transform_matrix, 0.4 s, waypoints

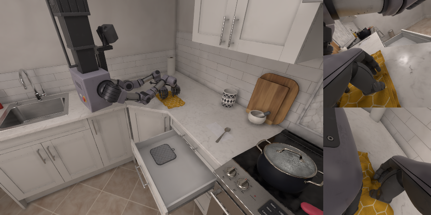R 726 -105 315, 1 0 -100, 90 44 1, 29, tips 15 24 124, 22 69 125, 5 68 125, -12 66 122, -33 69 110. L 590 -72 318, -15 -22 -96, 16 96 -24, 29, tips 15 -24 125, 22 -69 126, 5 -69 125, -13 -68 121, -32 -68 110. Base. Camera -295 -1085 1052, 55 64 -53, 75 -67 -3
right matrix: -0.436 0.900 0.006 0.726 0.900 0.436 -0.001 -0.105 -0.004 0.005 -1.000 0.315; gripper: 0.029; thumb: 0.015 0.024 0.124; index: 0.022 0.069 0.125; middle: 0.005 0.068 0.125; ring: -0.012 0.066 0.122; little: -0.033 0.069 0.110
left matrix: -0.976 0.156 -0.152 0.590 0.186 0.959 -0.215 -0.072 0.112 -0.238 -0.965 0.318; gripper: 0.029; thumb: 0.015 -0.024 0.125; index: 0.022 -0.069 0.126; middle: 0.005 -0.069 0.125; ring: -0.013 -0.068 0.121; little: -0.032 -0.068 0.110
base: 0.000 0.000 0.000

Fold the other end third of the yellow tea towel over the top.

right matrix: -0.436 0.900 0.006 0.726 0.900 0.436 -0.001 -0.105 -0.004 0.005 -1.000 0.320; gripper: 0.031; thumb: 0.015 0.024 0.125; index: 0.023 0.070 0.126; middle: 0.005 0.069 0.125; ring: -0.013 0.070 0.122; little: -0.033 0.070 0.110
left matrix: -0.977 0.156 -0.149 0.590 0.186 0.958 -0.220 -0.072 0.108 -0.243 -0.964 0.322; gripper: 0.030; thumb: 0.015 -0.024 0.124; middle: 0.005 -0.069 0.126; ring: -0.013 -0.070 0.122; little: -0.033 -0.070 0.110
